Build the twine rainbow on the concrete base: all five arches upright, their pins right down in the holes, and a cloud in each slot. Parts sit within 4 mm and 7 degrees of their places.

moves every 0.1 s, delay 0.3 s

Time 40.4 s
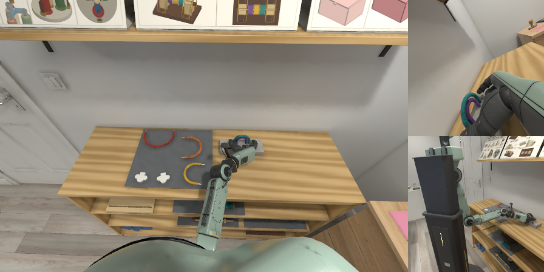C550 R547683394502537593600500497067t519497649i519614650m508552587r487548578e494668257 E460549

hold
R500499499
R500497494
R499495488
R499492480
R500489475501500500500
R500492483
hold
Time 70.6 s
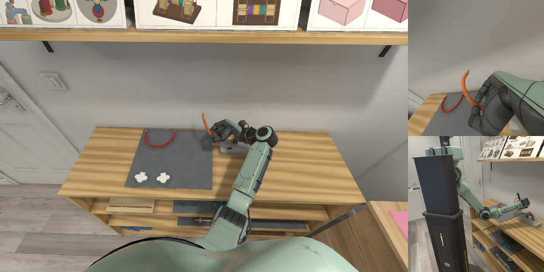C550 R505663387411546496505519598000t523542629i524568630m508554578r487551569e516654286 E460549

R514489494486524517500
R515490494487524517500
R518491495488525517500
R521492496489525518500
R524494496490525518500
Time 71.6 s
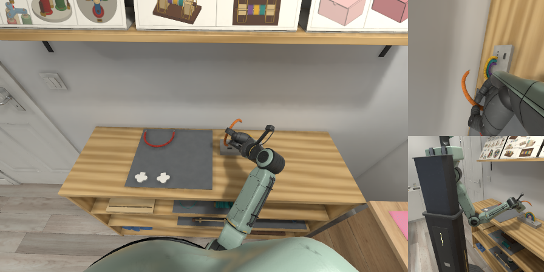C550 R525651384428500569542580543000t523542629i524568630m508554578r487551569e507665264 E460549

R520503503494525521500
R515505504495524521500
R507505505496523522500
R501506506496521522500
R500511511498514514500
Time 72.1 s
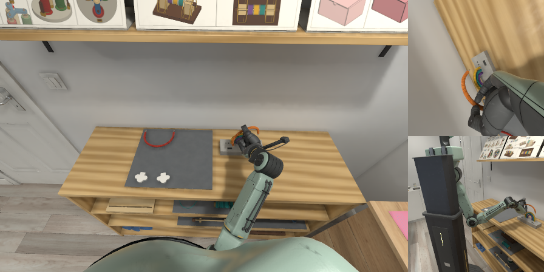C550 R542651386471492595522596515000t523542629i524568630m508554578r487551569e505666262 E460549

R500516517499505505500
R500515516
R501510510
R500505504
R499501502
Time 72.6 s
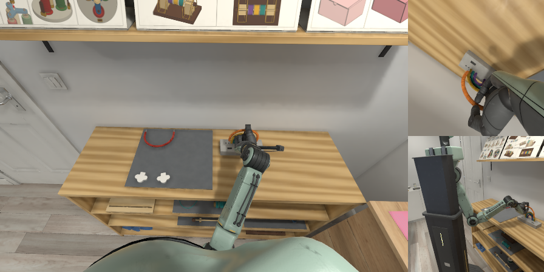C550 R545656391502493600495600507000t523542629i524568630m508554578r487551569e504666264 E460549

hold
hold
hold
hold
hold
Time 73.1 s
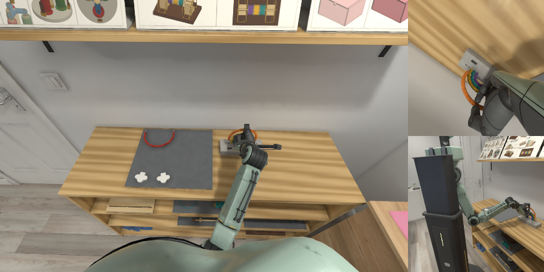C550 R545659395502493600495600507000t523542629i524568630m508554578r487551569e504665265 E460549

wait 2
R501507502499500498500
R502512505499501497500
R501511505
R500507503
R500503501
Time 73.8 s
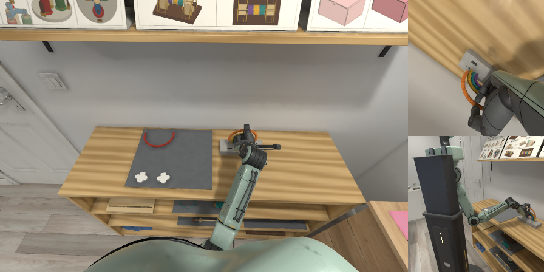C550 R545661395502494600497600506000t523542629i524568630m508554578r487551569e504665266 E460549

hold
hold
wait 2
R500501501500501499500
R500503502
R500503502500500499500
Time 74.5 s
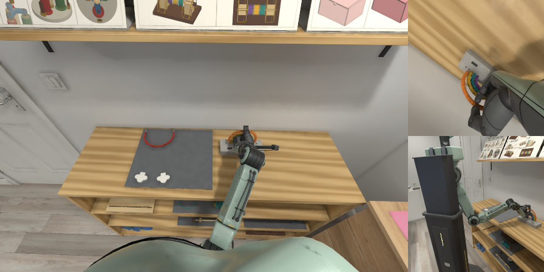C550 R546664396503494600498600506000t523542629i524568630m508554578r487551569e503665266 E460549

R500503502
R500502502
R500502501
R500503501
R500503500
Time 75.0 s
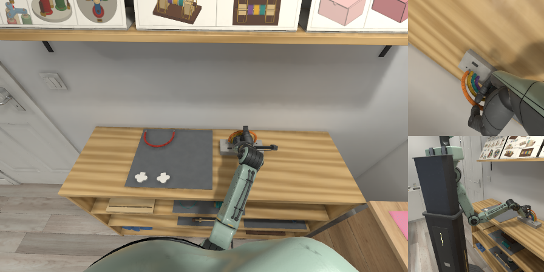C550 R546665398503494600500600506000t523542629i525568630m508554578r487551569e503665266 E460549

hold
hold
R500500500
hold
hold
R500503499
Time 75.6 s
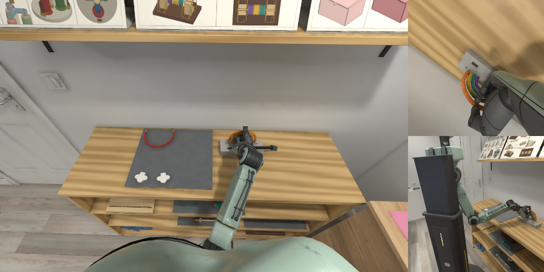C550 R546666398503494600500600506000t523542629i525568630m508554578r487551569e503665266 E460549

R500507498
R500508498
R500505499t500503499
R500503500t500501500i500499500
Rt500500499i500501500
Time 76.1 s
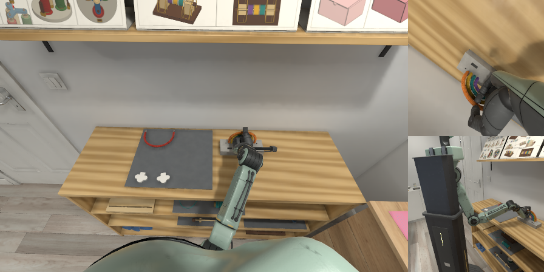C550 R546668397503494600500600506000t523542629i525568630m508554578r487551569e503665265 E460549

Rt500500499
Rt500500499i500502500
Rt501499500
Rt501497500i500503500
Rt500496500i499504500
hold
